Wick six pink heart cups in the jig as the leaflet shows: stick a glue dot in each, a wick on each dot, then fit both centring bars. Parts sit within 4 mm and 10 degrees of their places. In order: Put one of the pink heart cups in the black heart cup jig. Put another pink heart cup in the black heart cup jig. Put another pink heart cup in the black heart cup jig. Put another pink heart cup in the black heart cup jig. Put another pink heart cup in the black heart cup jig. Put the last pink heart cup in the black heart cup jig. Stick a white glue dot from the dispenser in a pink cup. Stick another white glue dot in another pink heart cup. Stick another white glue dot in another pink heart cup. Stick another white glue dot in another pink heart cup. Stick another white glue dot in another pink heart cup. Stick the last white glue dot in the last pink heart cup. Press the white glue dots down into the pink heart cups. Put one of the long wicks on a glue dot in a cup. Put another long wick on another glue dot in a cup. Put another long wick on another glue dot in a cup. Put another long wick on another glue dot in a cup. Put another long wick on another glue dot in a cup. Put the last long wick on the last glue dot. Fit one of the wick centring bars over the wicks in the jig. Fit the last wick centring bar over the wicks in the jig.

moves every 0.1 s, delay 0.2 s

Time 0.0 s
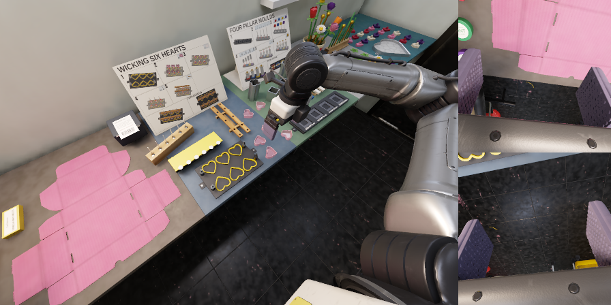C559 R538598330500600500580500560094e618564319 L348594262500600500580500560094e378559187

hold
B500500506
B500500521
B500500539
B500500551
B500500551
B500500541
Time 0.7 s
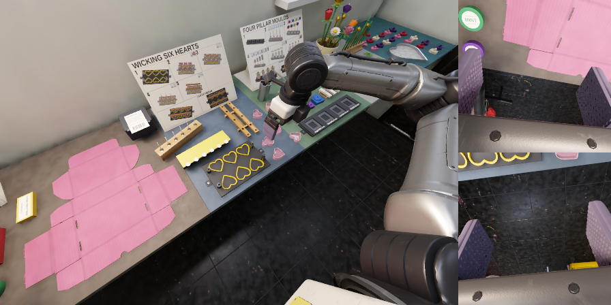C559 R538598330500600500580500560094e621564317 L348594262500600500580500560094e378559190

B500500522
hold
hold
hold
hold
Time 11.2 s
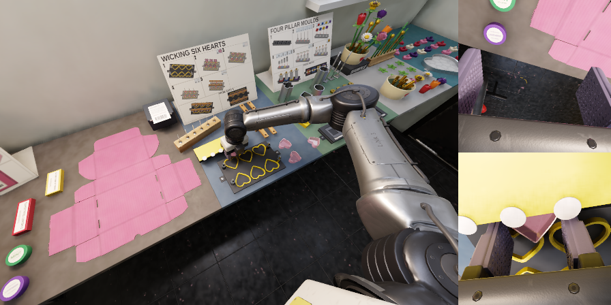C559 R505652341500600500588500548047e583583334 L348595262500600500580500560094e378559187

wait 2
R501498498
R503496495
R504494493
R504494493
R504494492e505493500
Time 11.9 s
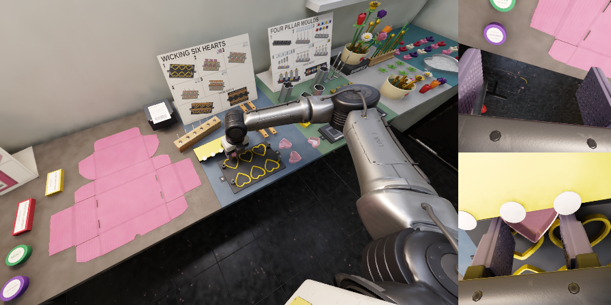C559 R506651340500600500588500548046e584583334 L348594262500600500580500560094e378559187

R505494492501500501500
R508492492505500503500
R512491493508500504500
R516494496511500505500
R518499499512501506500
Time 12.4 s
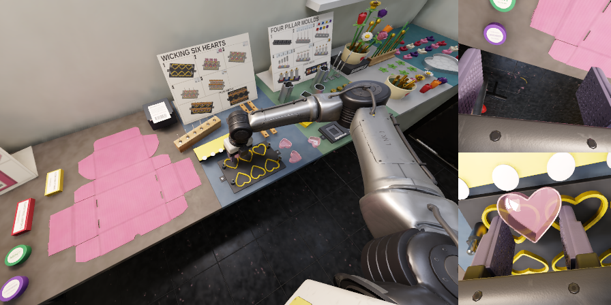C559 R508648336499600502588500548046e588579333 L348594262500600500580500560094e378559187

R519503501512501507500
R519505502512501507500
R514508502509500505500
R508509501505500502500
R503506500502500501500
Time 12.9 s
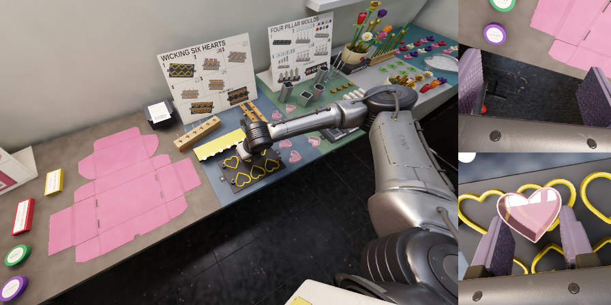C559 R517646335489597522588500547046e602580328 L348594262500600500580500560094e378559187

hold
hold
hold
R499503501
R499506501501500500500
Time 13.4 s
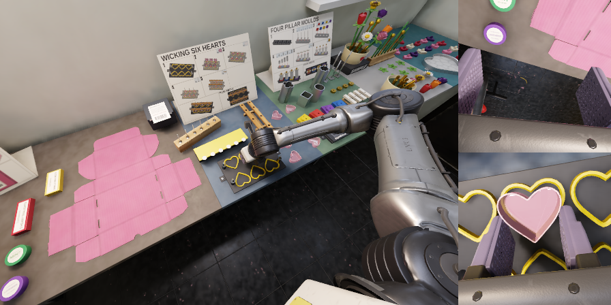C559 R520649335485595529589500547046e604581327 L348594262500600500580500560094e378559187

R500508500
R501508500501499501500
hold
hold
hold
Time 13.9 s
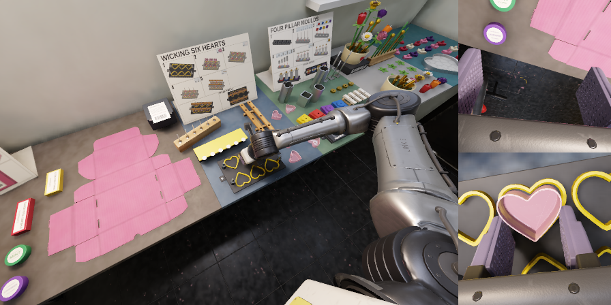C559 R520651335485594530588499547046e604582327 L348594262500600500580500560094e378559187

hold
R500501500500500500515
hold
hold
hold
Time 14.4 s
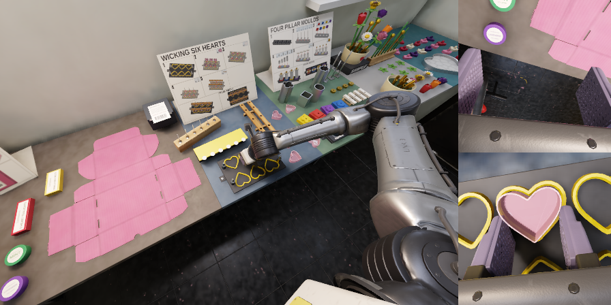C559 R520653335484594530588500547045e604582327 L348594262500600500580500560094e378559187

hold
hold
R500497500
R500487500
R501476501
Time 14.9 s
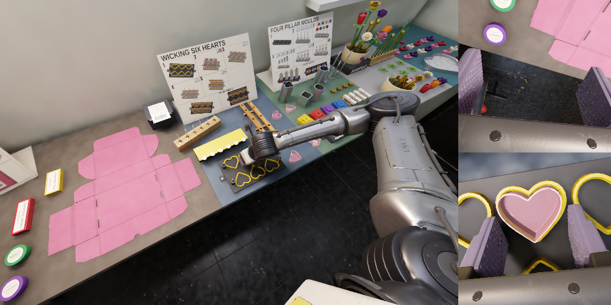C559 R520653335484594530588499547060e604582327 L348594262500600500580500560094e378559187

R505473506499500499500
R511476513e511485495
R519485524497499499500
R527493533496499498500
R534499539495499497500
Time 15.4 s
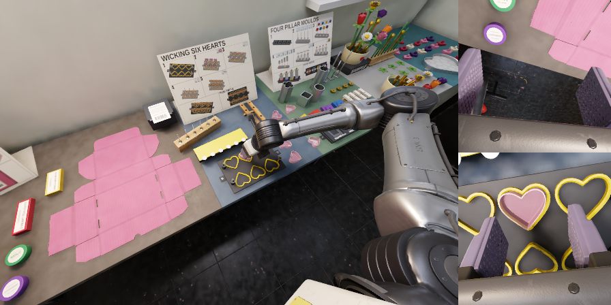C559 R523642339485594529588499548060e608578325 L348594262500600500580500560094e378560187

R536500542495499497500
R536500543495499497500
R535500543495499497500
R536500543495499497500
R537500543495499497500
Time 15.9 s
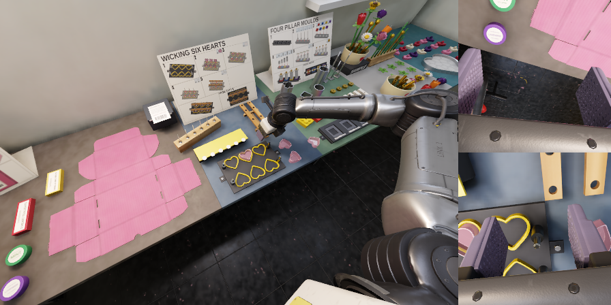C559 R541641360489597520587500549060e618575319 L348594262500600500580500560094e378559187

R537500543495499496500e496498503
R536500542495499496500e491496507
R535500543496499497500
R536500544496499497500
R535500542495499496500
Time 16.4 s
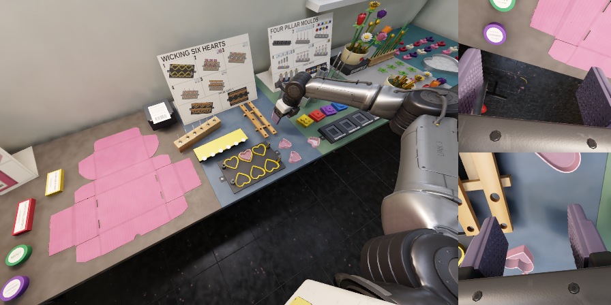C559 R559641381494599510586500551060e617575320 L348595262500600500580500560094e378560187

R534500541495499497500
R528502534496499497500
R520505525
R511512513499500498500
R504516505
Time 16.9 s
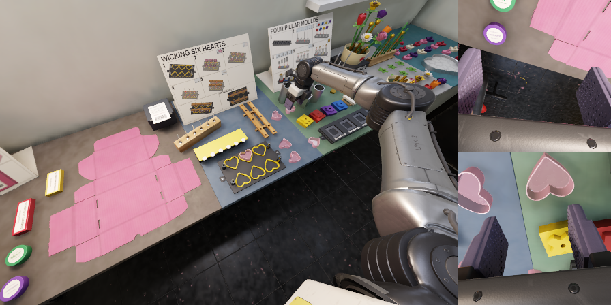C559 R578642403499600501585501553060e605577327 L348594262500600500580500560094e378559187

R500512500
R499504500
hold
hold
R500508500
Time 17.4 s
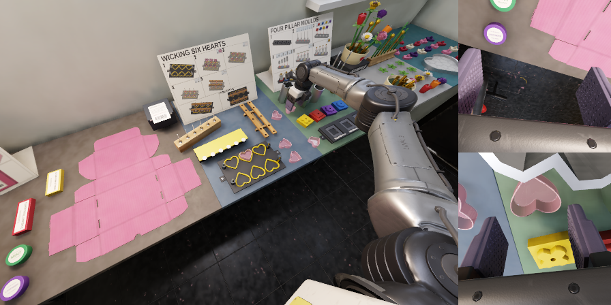C559 R580646406500600500585500552060e600580329 L348594262500600500580500560094e378559187

R501516500
R501519500
R500516500
R500509500
hold
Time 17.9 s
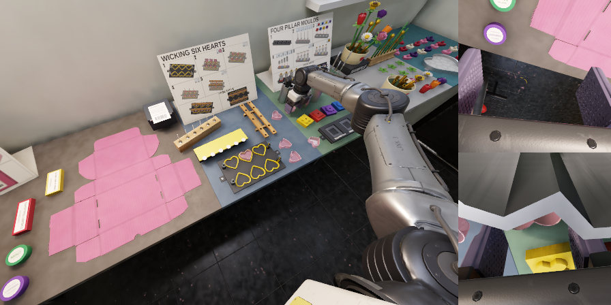C559 R581652406500600500585500552060e598583329 L348594262500600500580500560094e378559187

hold
hold
hold
R500500500500500500485
hold
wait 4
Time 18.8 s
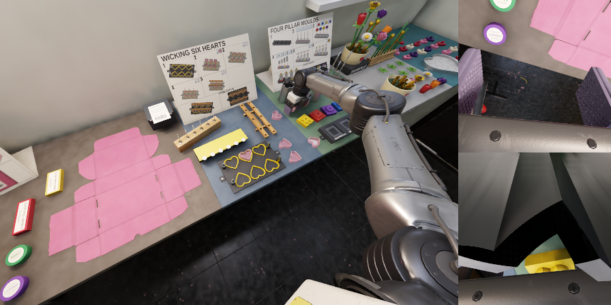C559 R581654406500600500585500552060e598584329 L348594262500600500580500560094e378559187

hold
hold
R500494500500500500490
R500482500
R498473497e510482499
R496470493e514481497
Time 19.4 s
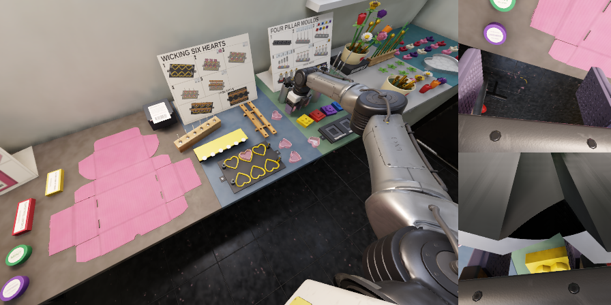C559 R581652406500600500585500552051e598583329 L348594262500600500580500560094e378559187

R492474485
R486481474
R480488464499501500500
R476495458
R474499454500501500500
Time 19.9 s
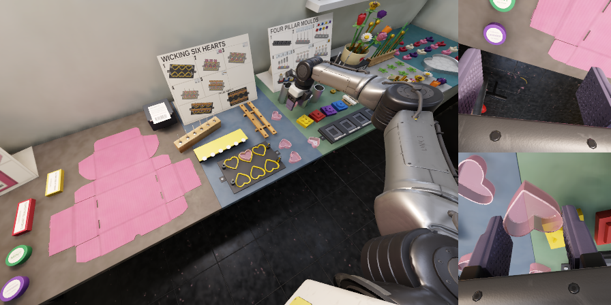C559 R577640399500600501585499552051e608576326 L348595262500600500580500560094e378560187

R473500453500501501500
R473500453499502501500
R473501453
R473501453499501500500
R473501452499501500500
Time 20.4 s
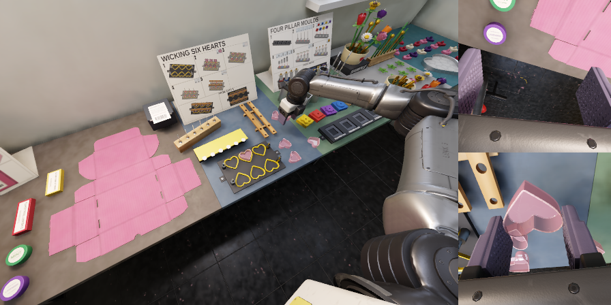C559 R562638373500600501587500550051e619574319 L348595262500600500580500560094e378560187

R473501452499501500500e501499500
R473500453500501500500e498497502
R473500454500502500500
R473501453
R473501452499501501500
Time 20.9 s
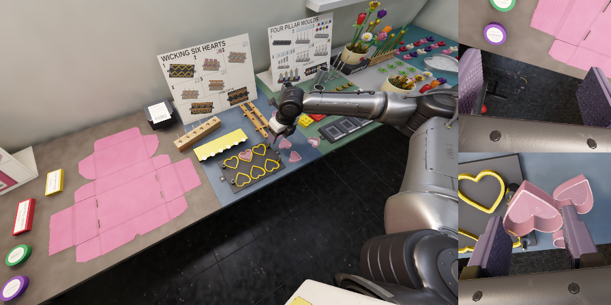C559 R549638351500600501587499548051e621574317 L348595262500600500580500560094e378559187

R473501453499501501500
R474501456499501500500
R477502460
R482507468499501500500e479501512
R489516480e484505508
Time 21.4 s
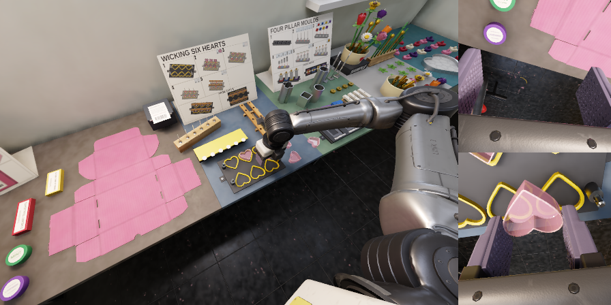C559 R534639324500600501589500546051e615575322 L348595262500600500580500560094e378559187

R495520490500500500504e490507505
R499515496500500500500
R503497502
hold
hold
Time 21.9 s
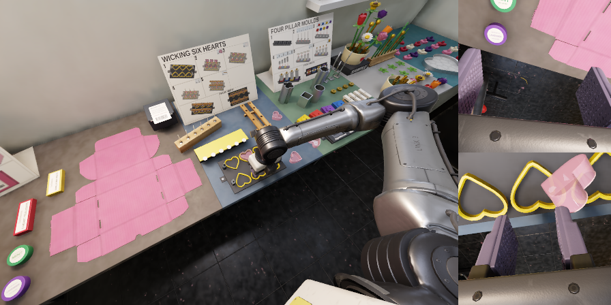C559 R528643316500600502589499546044e607577326 L348595262500600500580500560094e378560187

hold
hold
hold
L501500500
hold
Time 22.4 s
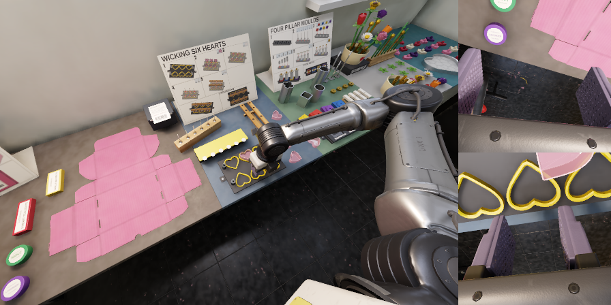C559 R529642317500600500589500545045e609576325 L348594262500600500580500560094e378560187

R499500500
R499500502500497500511
R500500506499490501500
R500500510497482502500
R500500514496475503500
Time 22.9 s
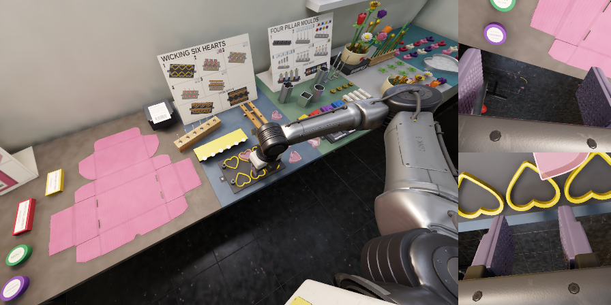C559 R529642318500600500587500549045e608576325 L348594262500600500580500560094e378559187

R500500517496470504500
R500500518496468504500
R500500518496468504500
R500500517496469503500
R500500514496474503500
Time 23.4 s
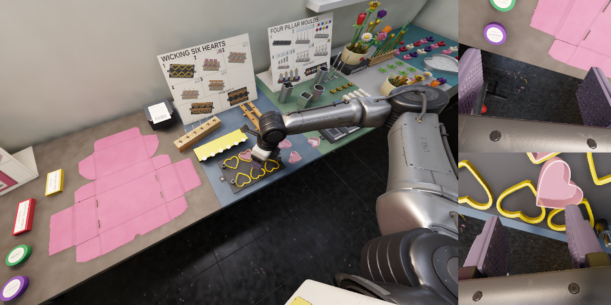C559 R529642326496600492553509584056e610576324 L348594262500600500580500560094e378559187

R500500510497481502500
R500502506499488501500
R500506503499493501500
R500508502
R500505501500499500500
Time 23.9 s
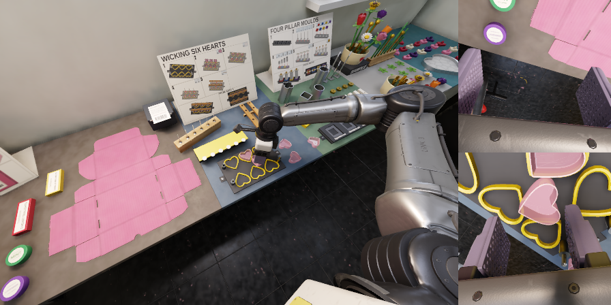C559 R529642332496599485519516597056e609576325 L348594262500600500580500560094e378559187

R500501500
hold
hold
R500507498500500498500e495497503
R500514496499501497500e492501504
R500516497499501497500
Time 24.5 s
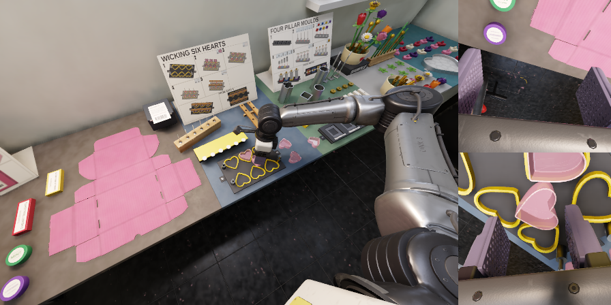C559 R530644332496599484517516597056e609577325 L348594262500600500580500560094e378559187

R501515499
R501510500
hold
hold
hold
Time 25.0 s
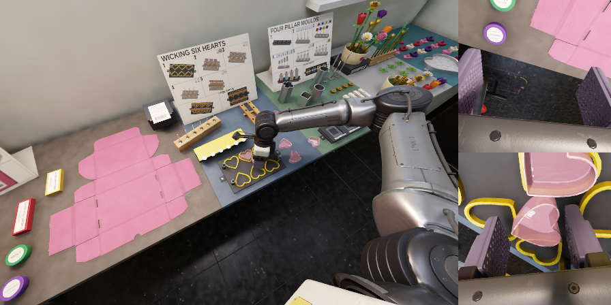C559 R530651331500599483519516597056e606578326 L348594262500600500580500560094e378559187

R500500500500500500497
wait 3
R499500500500500500497
R500500500500500500497
R500499500500500500497
R500499500500500500497
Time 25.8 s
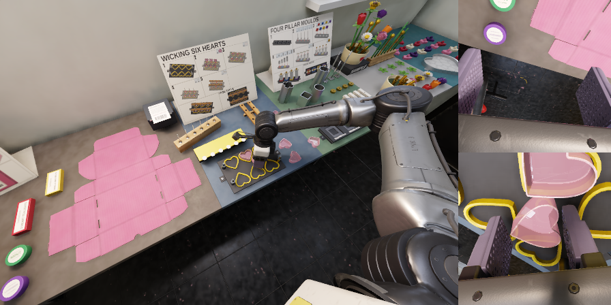C559 R530651331499599484518516597051e606578326 L348594262500600500580500560094e378559187

R500500500500500501497
R500500500500500501497
R500500500500500500497
R500500500500500500497
hold
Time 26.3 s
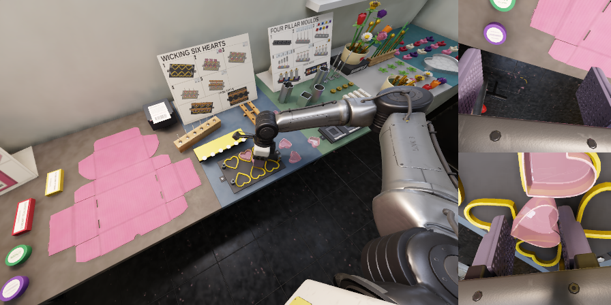C559 R530651331499599484518516597044e606578326 L348594262500600500580500560094e378559187

R500500500500500500497
R500495500500500499497
R500487501
R501484503501498500497
R502490504501495501500
R502496506502491501500
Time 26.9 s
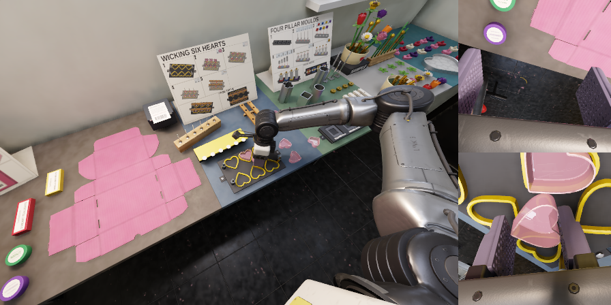C559 R530648331499599484519516597043e607578326 L348594262500600500580500560094e378559187

R502499509503487501500
R503500514505482501500
R505500519506476501500
R505500521506473502500
R505500520506474502500e503495499
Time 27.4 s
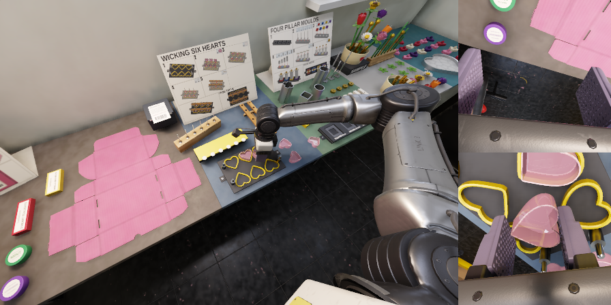C559 R531646335500599488499512599043e608577326 L348594262500600500580500560094e378559187

R504500516506479501500
R502500511504485501500
R501504506502491501500
R501509503501496501500
R501510502501498500500
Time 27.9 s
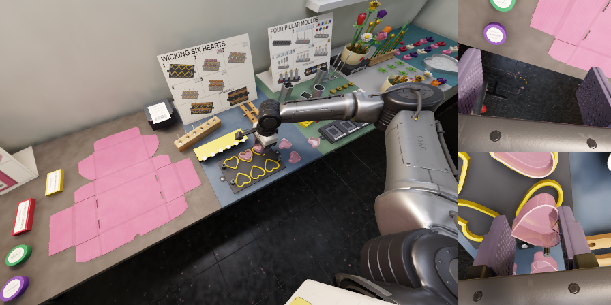C559 R533646344501600499458502591043e608576325 L348594262500600500580500560094e378559187

hold
hold
hold
R500503500
R500507500
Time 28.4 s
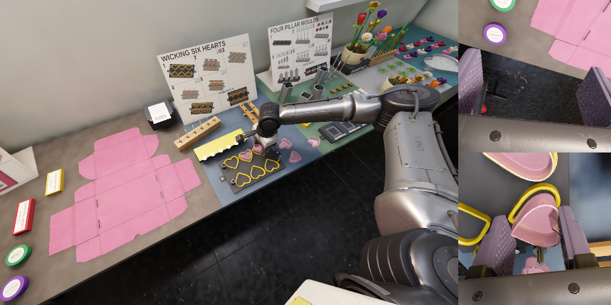C559 R533649346500600500454500589043e608577325 L348594262500600500580500560094e378559187

R501509500
R501508500
hold
hold
hold
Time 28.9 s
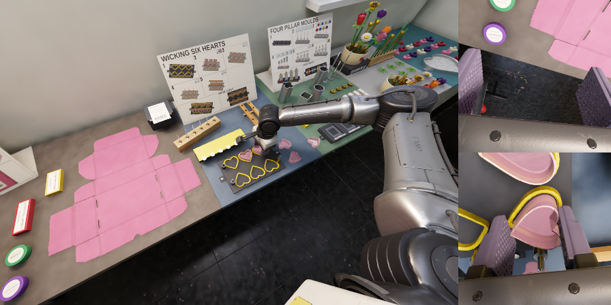C559 R534652346500600500454500589044e608577325 L348594262500600500580500560094e378559187

hold
R500501500500501500512
hold
R500501500500500500500
hold
hold
